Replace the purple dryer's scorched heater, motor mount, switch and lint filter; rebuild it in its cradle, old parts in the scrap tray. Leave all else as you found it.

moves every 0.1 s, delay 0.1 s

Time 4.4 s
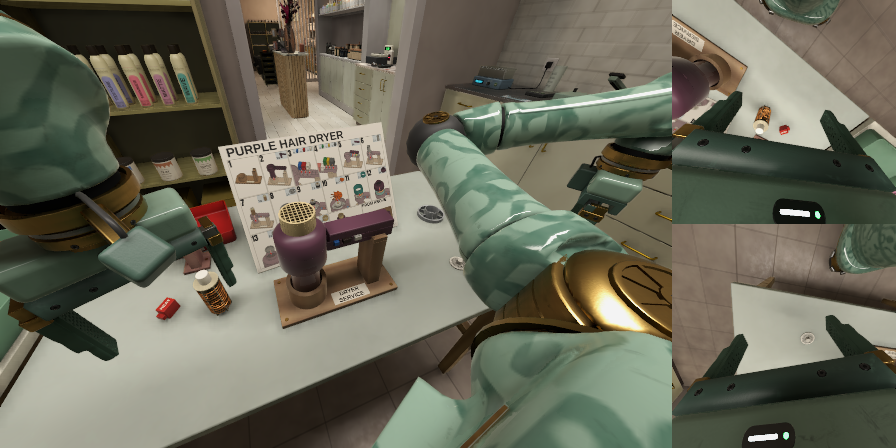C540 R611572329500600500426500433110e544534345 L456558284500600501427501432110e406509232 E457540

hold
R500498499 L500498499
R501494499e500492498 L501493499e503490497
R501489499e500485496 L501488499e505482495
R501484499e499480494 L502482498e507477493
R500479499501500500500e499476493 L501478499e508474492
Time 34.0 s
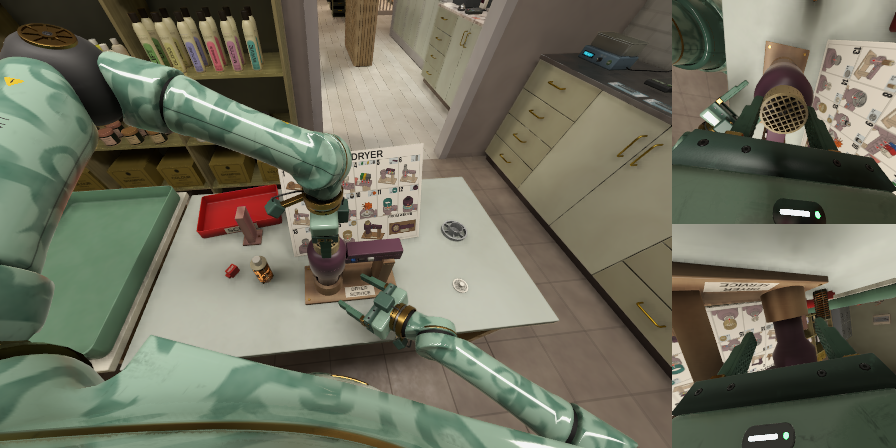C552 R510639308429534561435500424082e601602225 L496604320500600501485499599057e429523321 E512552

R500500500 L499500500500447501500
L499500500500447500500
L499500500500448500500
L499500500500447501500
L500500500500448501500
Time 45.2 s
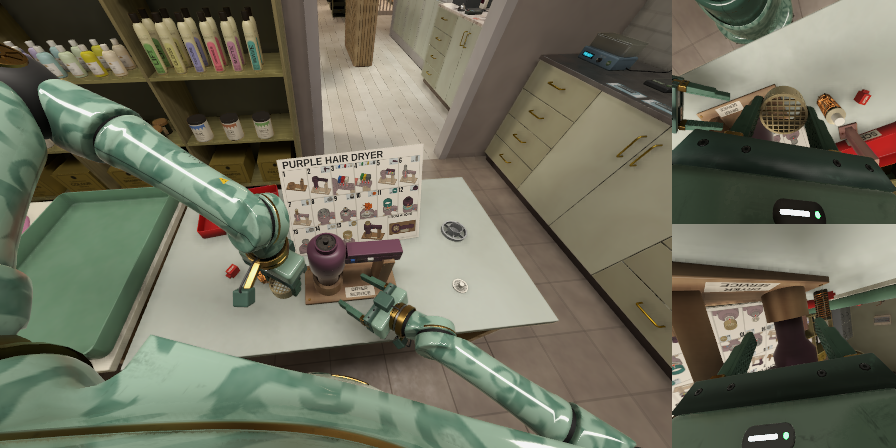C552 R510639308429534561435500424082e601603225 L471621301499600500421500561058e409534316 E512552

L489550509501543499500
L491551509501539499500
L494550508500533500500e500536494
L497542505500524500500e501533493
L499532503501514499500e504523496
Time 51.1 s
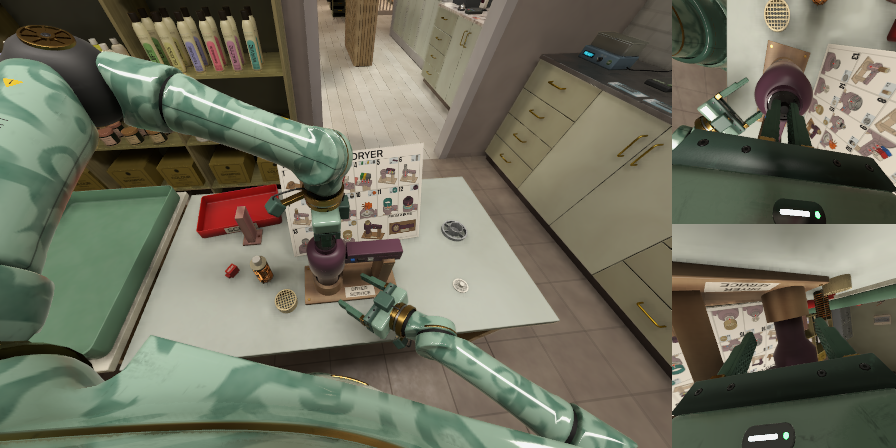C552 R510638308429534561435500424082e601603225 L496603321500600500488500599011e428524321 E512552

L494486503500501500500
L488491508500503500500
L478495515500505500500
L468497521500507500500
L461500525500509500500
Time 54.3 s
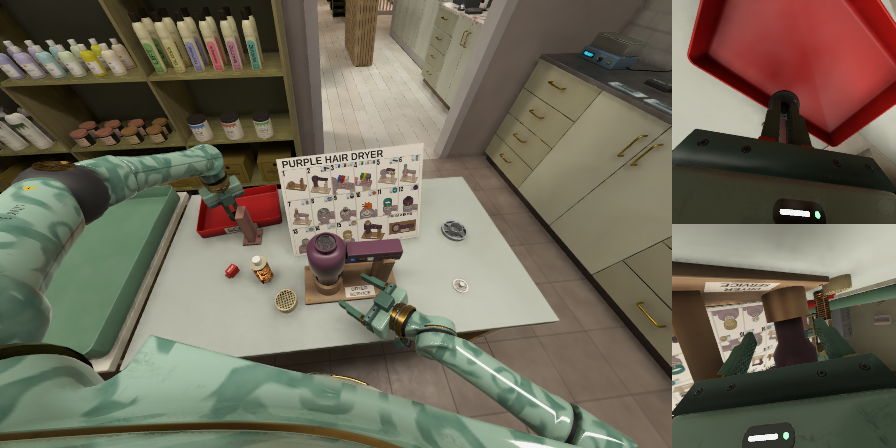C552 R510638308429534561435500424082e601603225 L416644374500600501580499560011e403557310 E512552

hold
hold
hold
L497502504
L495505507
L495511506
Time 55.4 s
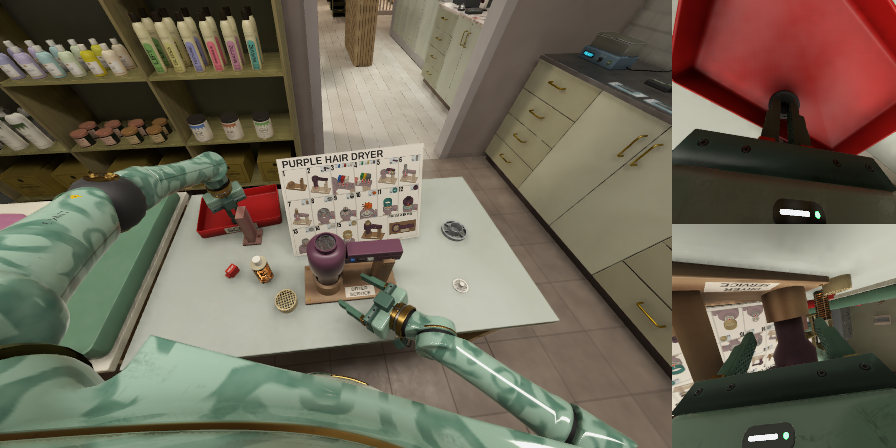C552 R510638308429534561435500424082e601603225 L414654377500600500580500560011e415566312 E512552

L500508500
L500502500500500500514
hold
hold
hold
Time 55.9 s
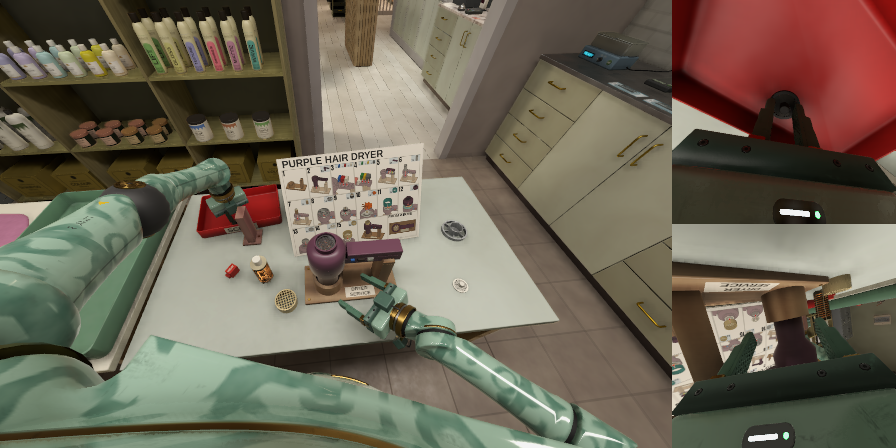C552 R510638308429534561435500424082e601603225 L414657377500600500580500560025e419568313 E512552

hold
hold
L500489500500501500500
L500477500500503500500
L503464498500508500500
L507456497500515500500e469468496
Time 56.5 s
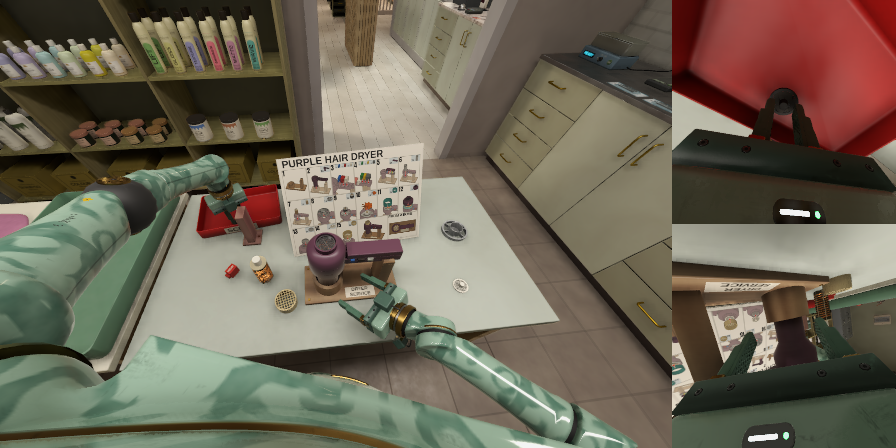C552 R510638308429534561435500424082e601603225 L414652377500600501581500559025e413565312 E512552

L514451495500522500500e473467496
L521452492500526500500e478471495
L528456489499529500500
L532460487499532500540
L536464485499534500540
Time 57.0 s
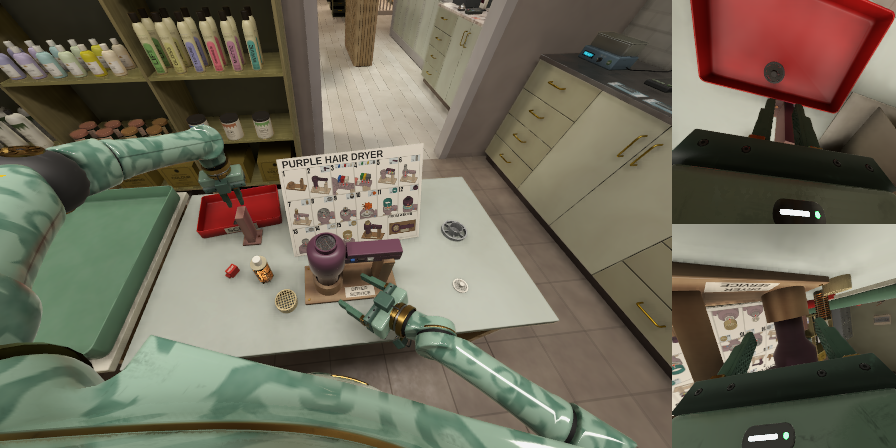C552 R510639308429534561435500424082e601603225 L423629374500600501597500523025e400550310 E512552

L539467482500536500535
L541470480499538500500
L542473477499539500500e503488503
L543476476499540500500e506489505
L543478474499540500500e508492506
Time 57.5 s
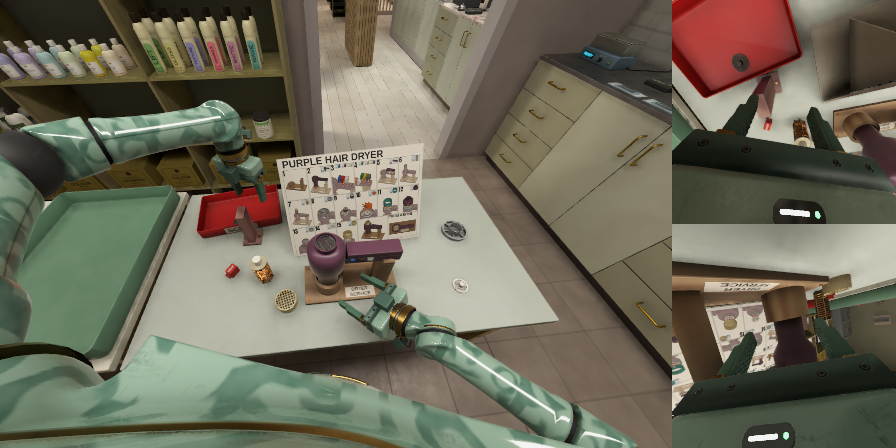C552 R510639308429534561435500424082e601603225 L443612365499600501591501458069e398543310 E512552

L542481472499540499500e511495508
L542482471499539499500
L541484469499538500500
L541484468499538500500
L540486467499536500500
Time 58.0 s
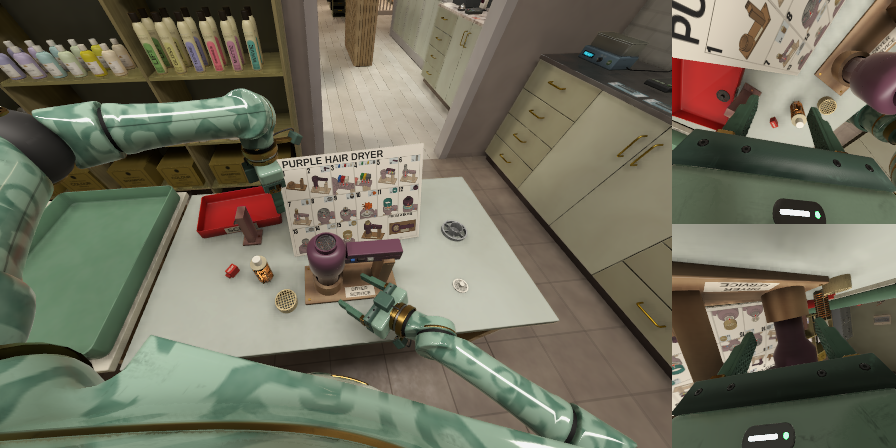C552 R510638308429534561435500424082e601603225 L465602350500600501541501409069e403540313 E512552

L540487466499533500500
L539489465500530500500
L537490464500528500500
L533493465499524500500
L529495469499519500500
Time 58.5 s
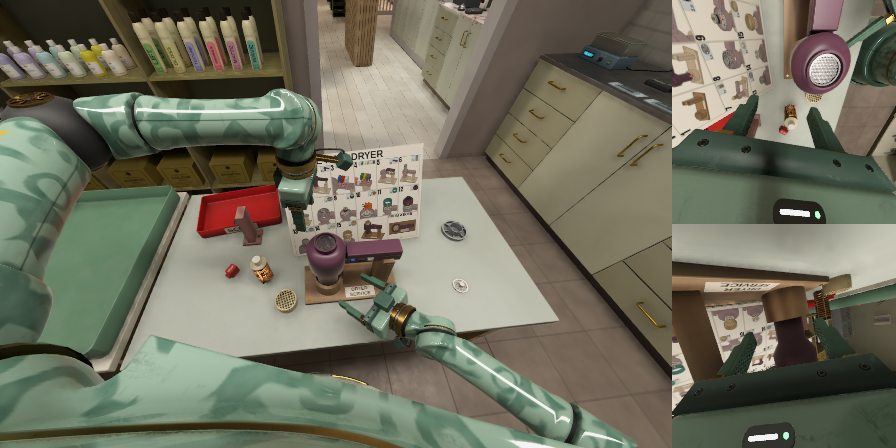C552 R510638308429534561435500424082e601603225 L488595330499600501477501403069e418538320 E512552

L521499476499512499500
L514503484500507499500
L506510492500503500500
L502514497
L500510499
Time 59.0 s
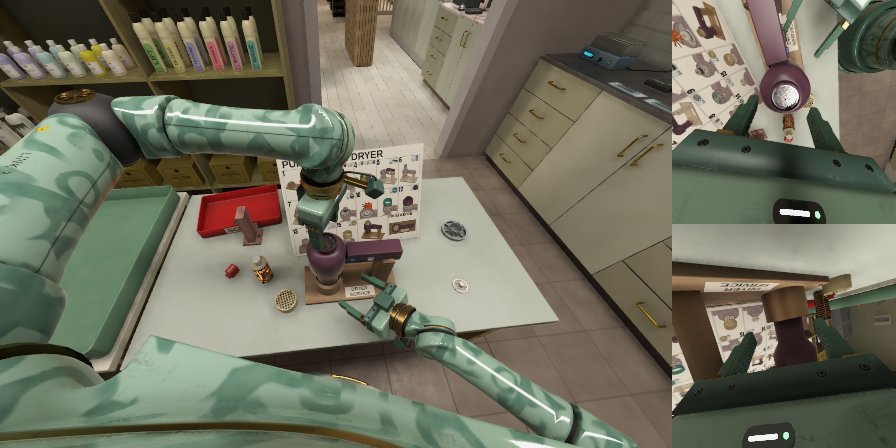C552 R510638308429534561435500424082e601603225 L496597321499600501461500408069e424539321 E512552

hold
hold
L500500500
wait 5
L499500499
hold
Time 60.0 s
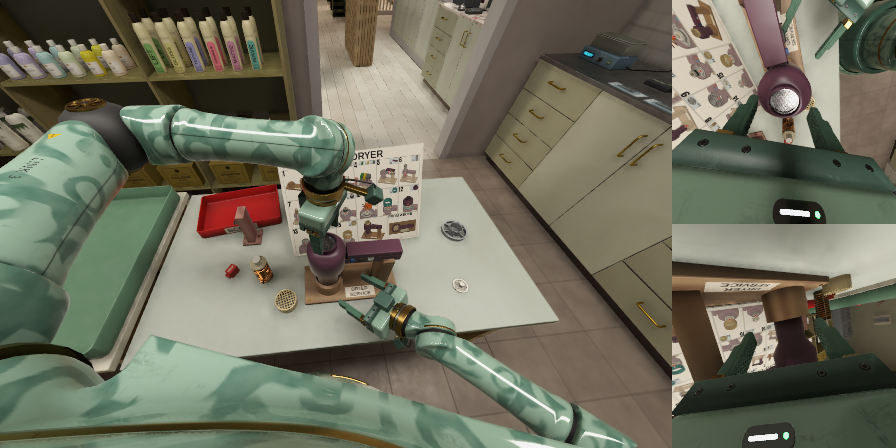C552 R510638308429534561435500424082e601603225 L496599320499600500461500408069e424541321 E512552

hold
hold
L499505500500501499500
L499511500
L499514499
L499513499e500506499
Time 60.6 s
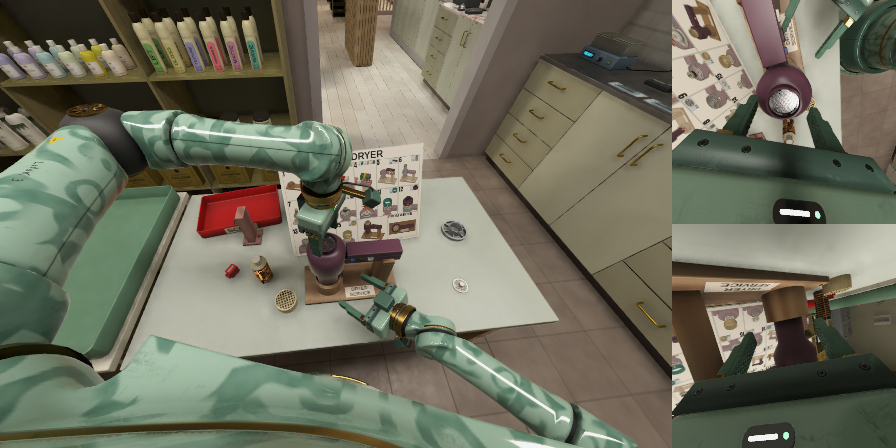C552 R510638308429534561435500424082e601603225 L496603320500600500460500408069e423544321 E512552

L500508499
L500502500
hold
L500499500500500500460
L500499500500500500460
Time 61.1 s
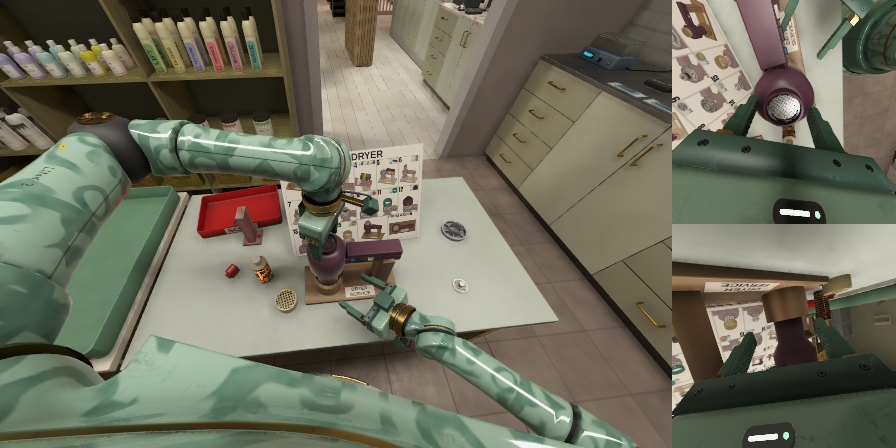C552 R510639308429534561435500424082e601603225 L495606320500600500460500408069e423545321 E512552

L500500500500500500460
L500500500500500500490
L500500499500499500490
L500500499500499500490
hold
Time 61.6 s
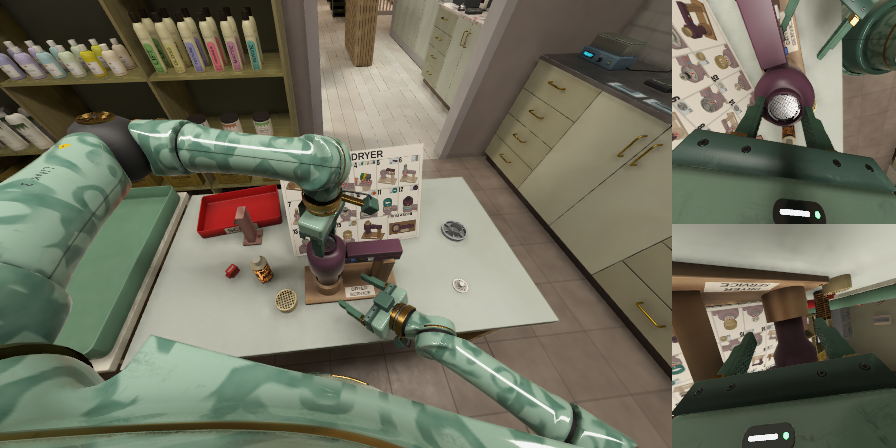C552 R510639308429534561435500424082e601603225 L495606320500600500461500408050e423545321 E512552

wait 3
L500500500500488500500
L500500500500475500500
L500500501500461500500
L500500501500452500500
L500500501500447501500
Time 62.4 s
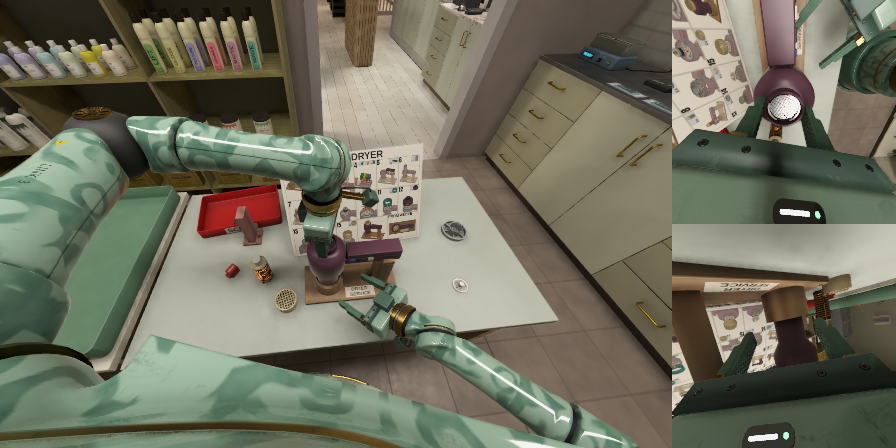C552 R510639308429534561435500424082e601603225 L495606320500600500490500401050e424543321 E512552

L500500501501446501500
L500500501501447501500
L499500500500447500500
L499500500500447500500
L499500500500447501500
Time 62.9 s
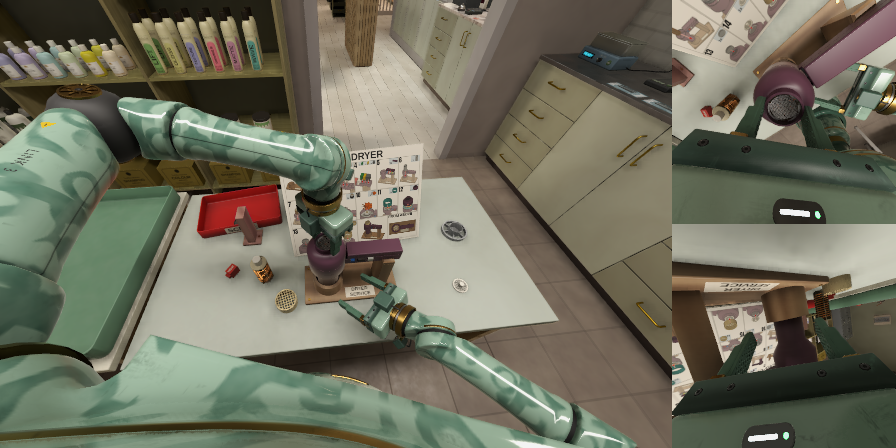C552 R510639308429534561435500424082e601603225 L495605320501600500577500436050e424537322 E512552

L499500500500447501500
L499500500500446501500
L499500500500447501500
L499500500500447501500
L499500500500447501500
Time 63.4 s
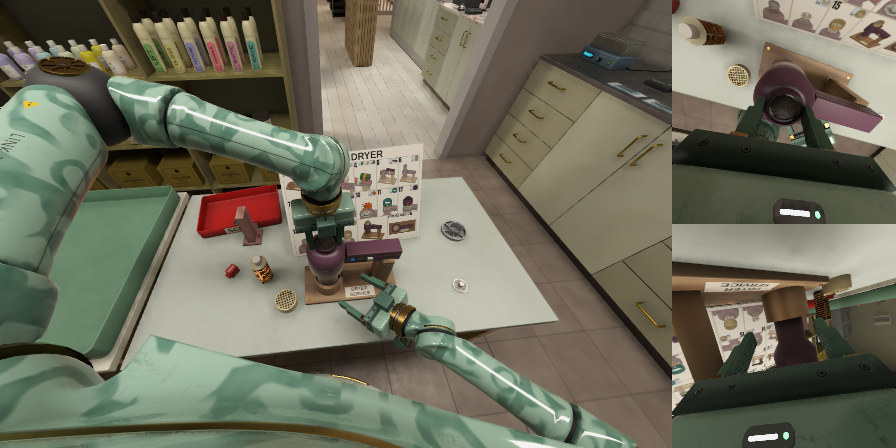C552 R510639308429534561435500424082e601603225 L496605320501600501593499537050e426528322 E512552

L499500500500447501500
L499500500500447501500
L498500500499447501500e508483499
L498500500499447501500
L499500500500446501500
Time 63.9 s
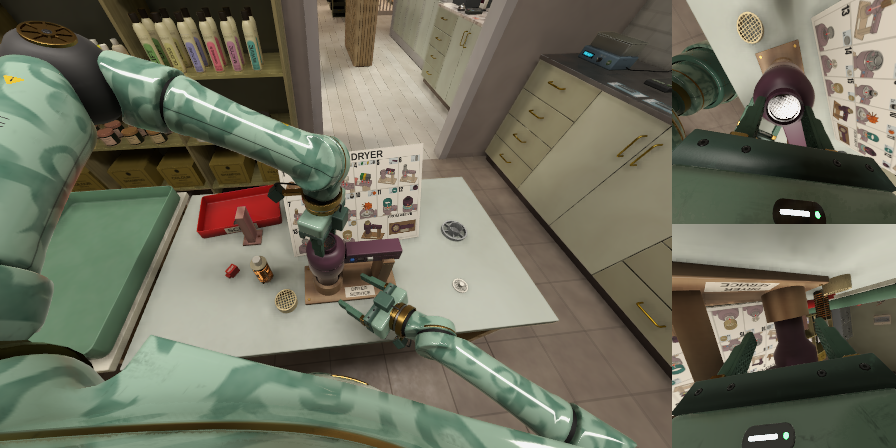C552 R510638308429534561435500424082e601603225 L496605320501600501531499595050e429522321 E512552

L499501499500447501500
L499501499500447500500
L498501500500447500500
L498501500500447500500
L499501500500447501500
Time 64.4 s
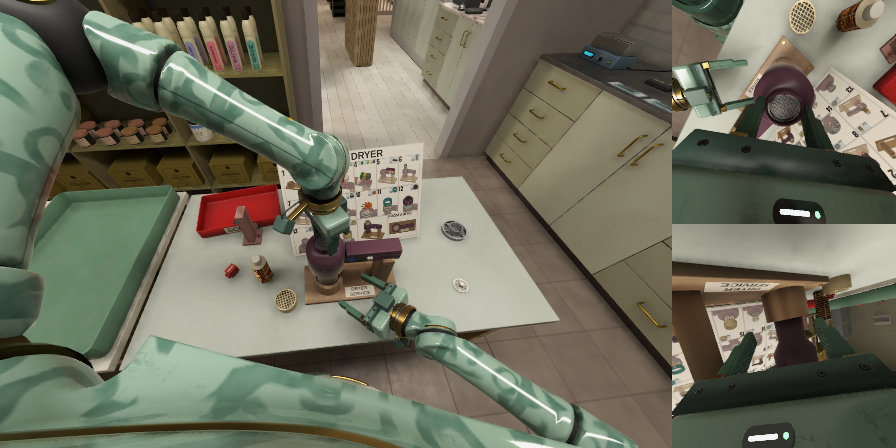C552 R510638308429534561435500424082e601603225 L495604320501600501431500573050e433512319 E512552

L499501499500447501500e509491498
L499501499500446500500e503495499
L498501500500447500500e500500500
L499501500500447500500
L499501500500447500500
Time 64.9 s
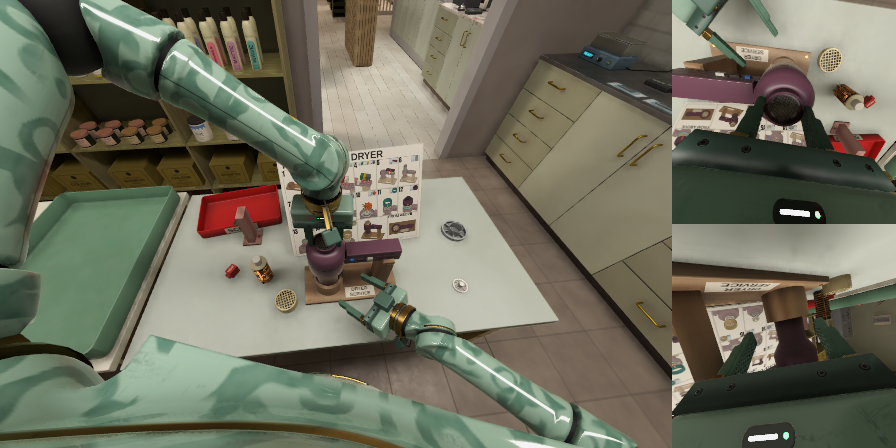C552 R510638308429534561435500424082e601603225 L495604321500600501401500484050e436508318 E512552

L499501499500447500500
L499501500500450500500
L499501500500458501500e510490496
L499501500500468501500
L499501500500482501500
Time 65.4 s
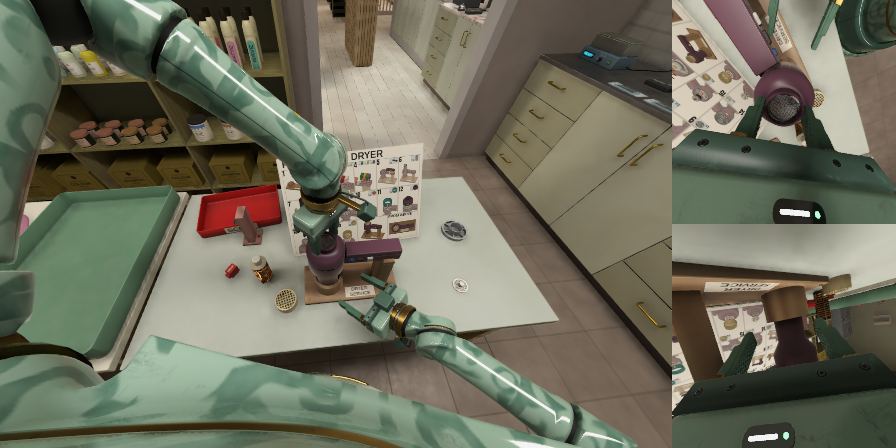C552 R510638308429534561435500424082e601603225 L495604321500600500448501414050e441502316 E512552

hold
hold
L499501500500500500519
hold
hold
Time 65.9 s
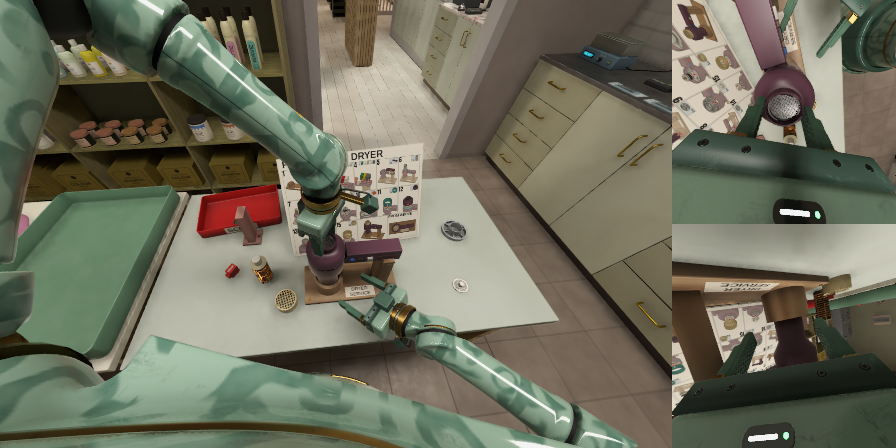C552 R510638308429534561435500424082e601603225 L495604320500600500458501409055e442501315 E512552

hold
L500499499500503500500
L500500499500513500500
L500500499500525500500
L501500500500538500500
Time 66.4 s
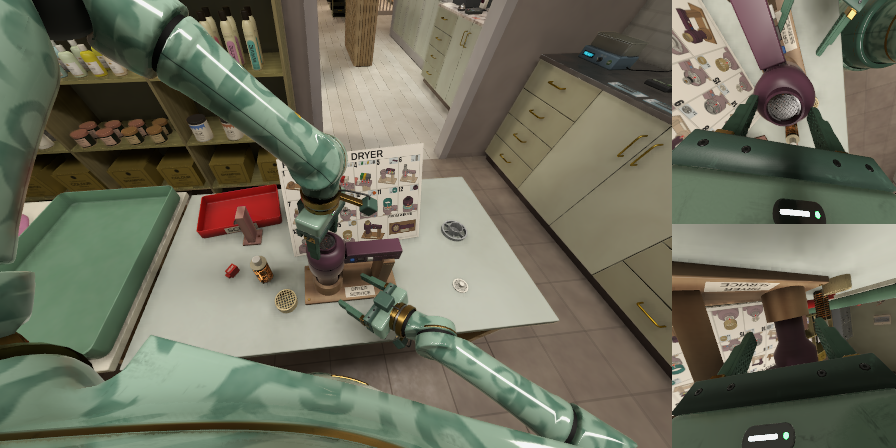C552 R510638308429534561435500424082e601603225 L495605320500600500451500413069e441502316 E512552

L500500500500548500500
L500499500500552500500
L500499499500554500500
L500500499500555500500
L500500500500555500500
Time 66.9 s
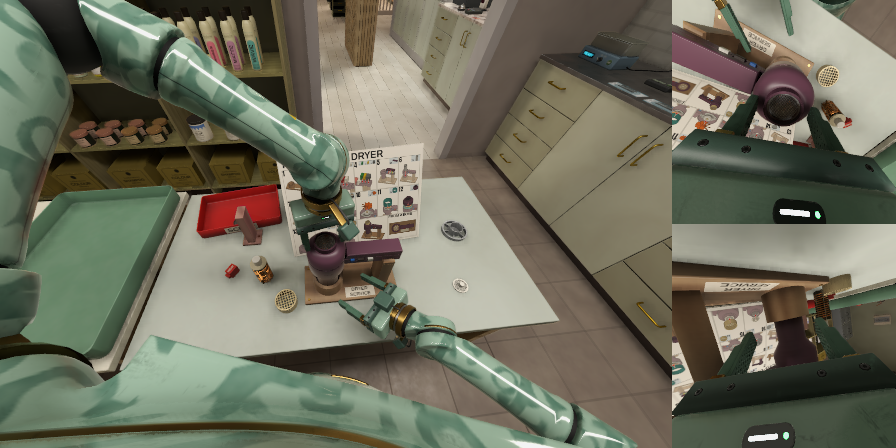C552 R510638308429534561435500424082e601603225 L495605320500600501401500489069e434511319 E512552

L501500500500555500500
L500500499500554500500
L500500499500553500500
L500499500500551500500
L500500500499544500500
